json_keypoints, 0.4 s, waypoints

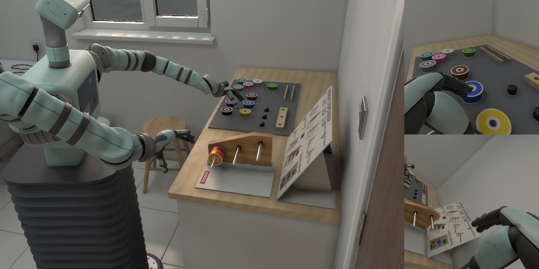R 397 -302 340, 35 36 -87, 61 61 50, 81, tips 13 -10 103, 18 89 104, 3 90 105. L 605 539 71, 64 -19 -75, -29 -96 0, 81, tips 13 10 103, 18 -88 104, 4 -88 105. Base. Camera 505 -1117 875, -4 86 -51, 100 2 -5
{"right": {"points": [354.9, -344.8, 443.6, 366.4, -332.9, 314.6, 428.2, -271.5, 365.0], "thumb": [12.7, -10.4, 103.3], "index": [17.8, 89.0, 104.3], "middle": [3.4, 89.7, 105.3]}, "left": {"points": [528.7, 562.3, 160.1, 590.5, 490.8, 70.6, 619.7, 587.1, 70.5], "thumb": [13.2, 9.9, 103.5], "index": [17.8, -88.1, 104.5], "middle": [3.8, -88.3, 105.2]}, "base": [0.0, 0.0, 0.000]}

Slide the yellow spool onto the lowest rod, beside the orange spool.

{"right": {"points": [355.0, -344.7, 443.5, 366.5, -332.9, 314.4, 428.3, -271.4, 364.8], "thumb": [12.6, -10.3, 103.3], "middle": [3.4, 89.6, 105.3]}, "left": {"points": [553.2, 556.2, 120.9, 617.3, 491.0, 31.9, 642.8, 574.3, 31.8], "thumb": [12.3, 1.2, 104.2], "index": [17.7, -76.2, 105.4], "middle": [3.8, -78.1, 105.2]}}
